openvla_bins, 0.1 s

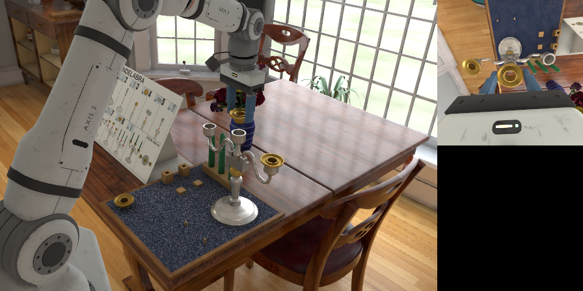R 53 -82 1078, -3 87 49, -63 -40 66, 56. Base. Camera 787, 3 -87 -49

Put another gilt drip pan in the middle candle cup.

128 136 132 128 128 128 107 128 128 128
